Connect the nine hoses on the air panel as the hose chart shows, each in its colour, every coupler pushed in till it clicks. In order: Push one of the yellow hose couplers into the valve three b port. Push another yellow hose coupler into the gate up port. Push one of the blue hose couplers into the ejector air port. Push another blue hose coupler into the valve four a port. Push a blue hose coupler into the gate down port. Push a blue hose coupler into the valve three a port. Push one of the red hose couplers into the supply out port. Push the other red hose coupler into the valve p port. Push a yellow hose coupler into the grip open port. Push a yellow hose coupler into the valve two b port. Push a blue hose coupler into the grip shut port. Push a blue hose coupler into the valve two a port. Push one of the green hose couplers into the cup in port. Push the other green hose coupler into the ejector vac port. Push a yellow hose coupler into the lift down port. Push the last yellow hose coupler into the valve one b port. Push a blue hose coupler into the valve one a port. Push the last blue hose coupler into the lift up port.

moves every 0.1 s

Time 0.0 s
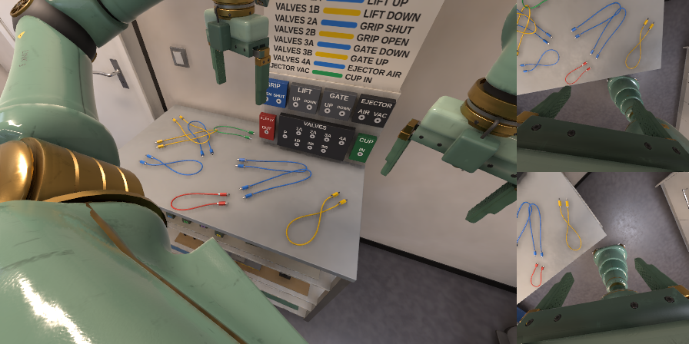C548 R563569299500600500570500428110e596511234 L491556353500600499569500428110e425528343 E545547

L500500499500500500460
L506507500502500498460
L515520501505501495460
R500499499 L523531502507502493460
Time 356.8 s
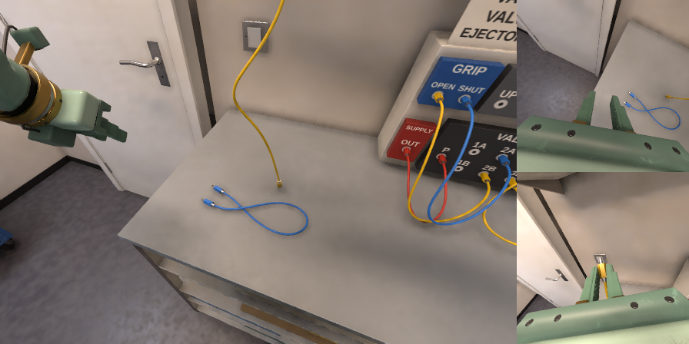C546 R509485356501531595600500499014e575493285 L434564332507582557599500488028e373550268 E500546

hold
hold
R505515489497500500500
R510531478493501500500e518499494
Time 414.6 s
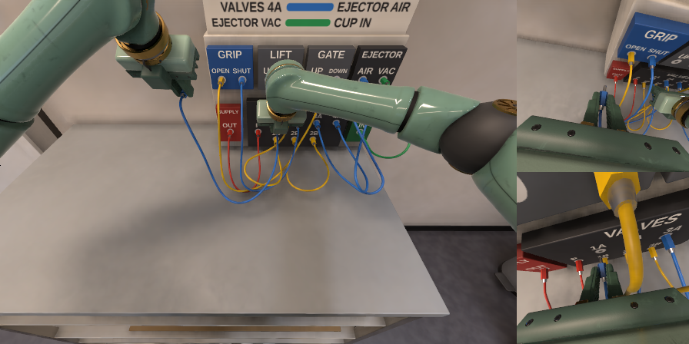C546 R513591377501582558600500499014e572544303 L463556358506582557599500490013e404546297 E500546

hold
hold
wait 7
R501499502499500500500
R501499504
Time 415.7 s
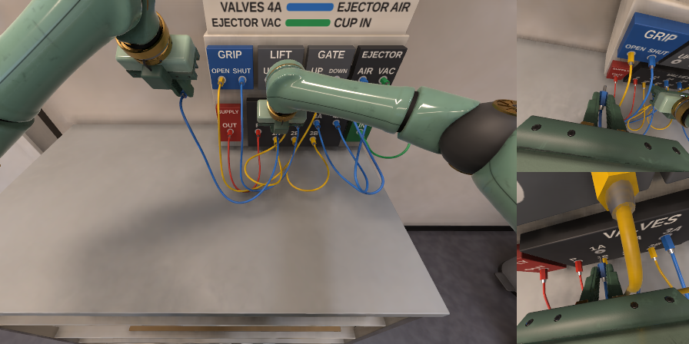C546 R514591378501582557600500499014e572544303 L463556358506582557599500490013e404546297 E500546

R501499504499499500500
R501499505
R501499505
R500500505
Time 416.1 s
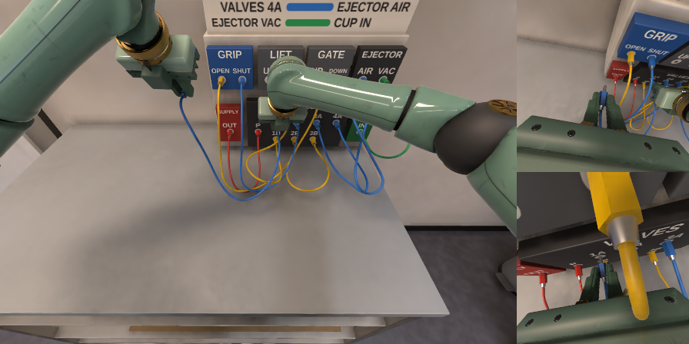C546 R514591380500583556600500499014e571545303 L463556358506582557599500490013e404546297 E500546

R500500505
R500499505
R500499506
R500499507
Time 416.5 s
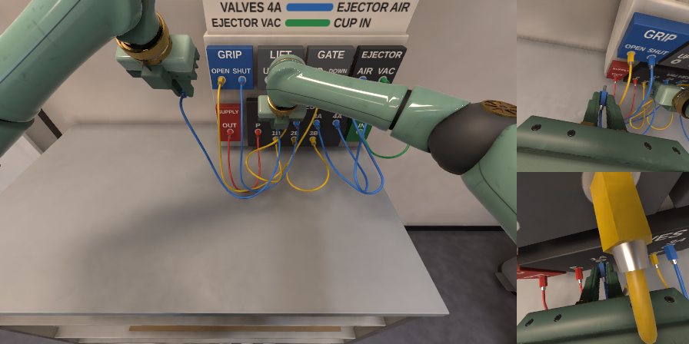C546 R514592382500583556600500499014e569545304 L463555358506582557599500490013e404546298 E500546

R500499508
R500499508
hold
R500499503
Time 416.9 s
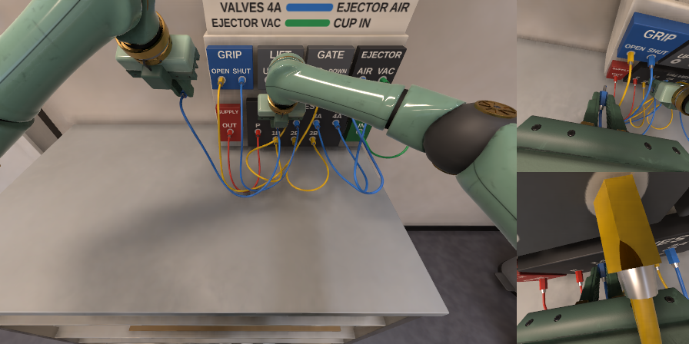C546 R514592384500583556600500499014e567545304 L463555358506582557599500490013e404546298 E500546

R500499501
R500499500
hold
hold
R500499499500500500500
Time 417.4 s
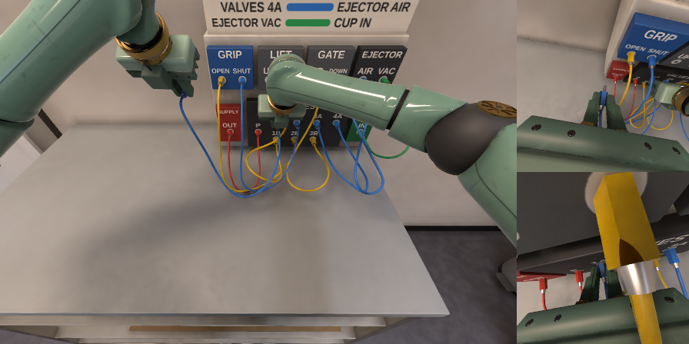C546 R514592383501583556600500499014e568545304 L463556358506582557599500490013e404546298 E500546

hold
hold
L501499499
R500499499500500500515
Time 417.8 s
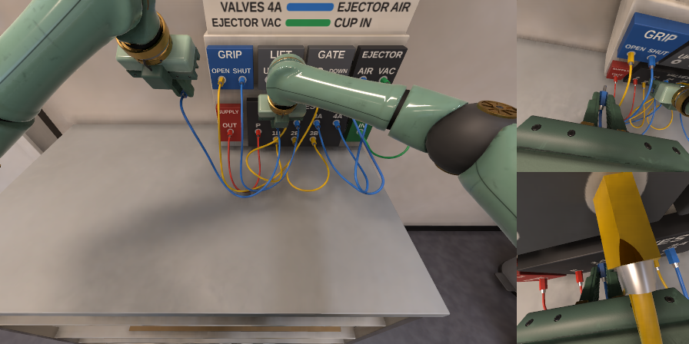C546 R514592383501583556600500499014e568545304 L463556358506582557599500490013e404546297 E500546

hold
hold
hold
R500499499
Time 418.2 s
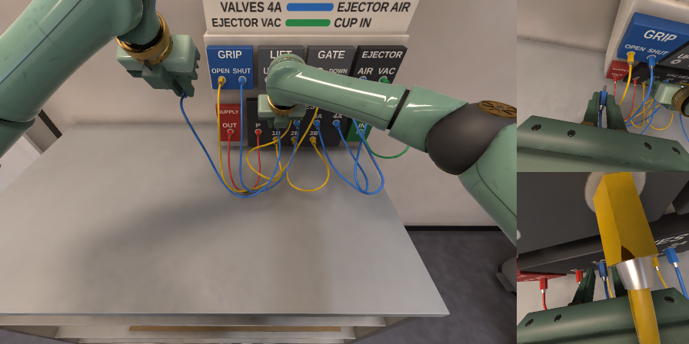C546 R514591383501583556600500499028e568545304 L463556358506582557599500490013e405546298 E500546

R501487493
R501472483
R501459475
R501452471 L501499499
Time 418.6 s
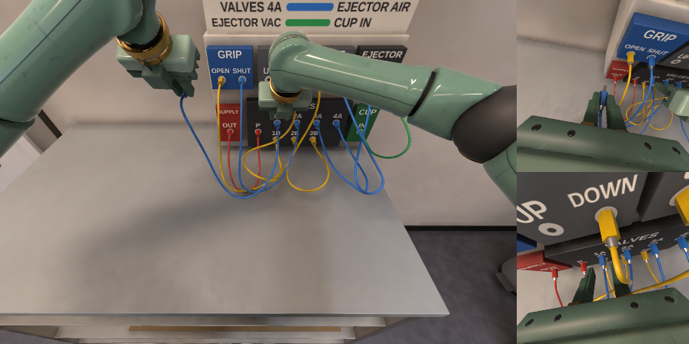C546 R514581377500582557600500499029e573539303 L463556358506582557599500490013e404546298 E500546

R502449471 L511499501500499500500
R506449471 L525499504
R520459471500499500500 L536498506501498500500
R534473470500498500500 L541499507501497500500
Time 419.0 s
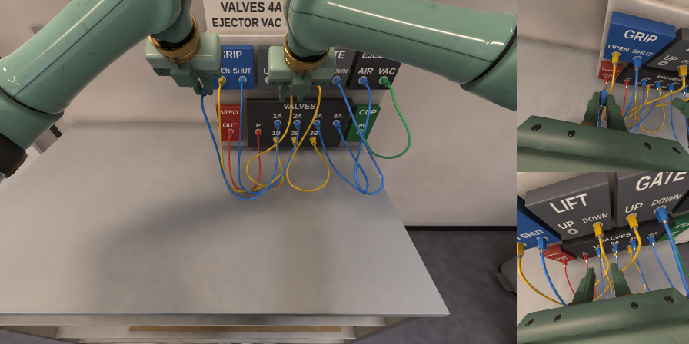C546 R520559363500582557600500500029e582527299 L475555360504582557600500492013e413544301 E500546

R544488469499498500500 L545498507
R547500467499498499500 L546498508500498500500e544495510
R548507466500497499500 L546499508501497499500
R549508467500497500500 L545500508501497499500
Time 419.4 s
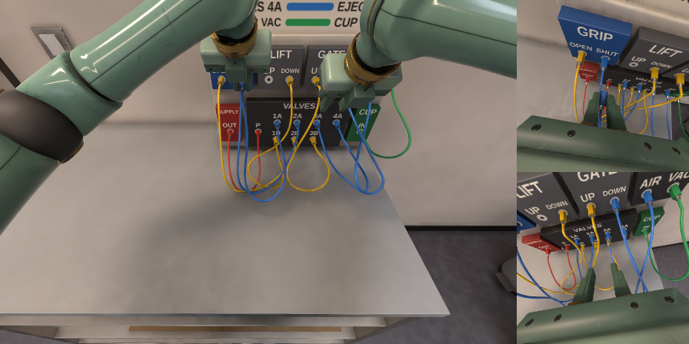C546 R538559350498582558600500504029e604527289 L493555363502582557600500496013e432541305 E500546

R548508467499498500500 L540503508501498500500
R545508468499498499500 L534507510501499500500
R539507471499498499500 L521509516
R534506475499498500500 L509510522
